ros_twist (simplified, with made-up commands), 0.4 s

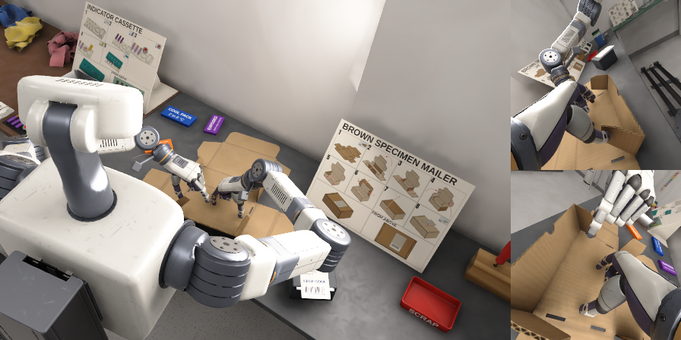R 507 -37 16, -13 1 -99, 9 100 0, 58, tips 17 -4 124, 16 93 125, 6 44 67, -10 41 60, -21 40 54. L 446 47 88, -10 -31 -95, -5 95 -31, 52, tips 14 -2 124, 15 -94 125, 6 -44 75, -10 -40 66, -21 -39 60. Base. Camera -289 -400 1134, 64 23 -73, 39 -92 6

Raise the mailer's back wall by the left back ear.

right_twist: {linear: {x: 0.000, y: 0.000, z: 0.000}, angular: {x: 0.00, y: 0.00, z: 0.00}}
right_gripper: {position: 0.042}
right_thumb: {thumb_x: 0.000, thumb_y: 0.000, thumb_z: 0.000}
right_index: {index_x: 0.000, index_y: 0.002, index_z: 0.001}
right_middle: {middle_x: 0.000, middle_y: 0.000, middle_z: 0.007}
right_ring: {ring_x: 0.000, ring_y: 0.000, ring_z: 0.004}
right_little: {little_x: -0.001, little_y: -0.001, little_z: 0.005}
left_twist: {linear: {x: -0.004, y: 0.086, z: 0.114}, angular: {x: 0.01, y: -0.23, z: 0.01}}
left_gripper: {position: 0.054}
left_thumb: {thumb_x: -0.001, thumb_y: 0.003, thumb_z: 0.000}
left_index: {index_x: 0.000, index_y: 0.000, index_z: 0.000}
left_middle: {middle_x: 0.000, middle_y: 0.000, middle_z: 0.000}
left_ring: {ring_x: 0.000, ring_y: 0.000, ring_z: 0.000}
left_little: {little_x: 0.000, little_y: 0.000, little_z: 0.000}
cmd_vel: {linear: {x: 0.000, y: 0.000}, angular: {z: 0.000}}
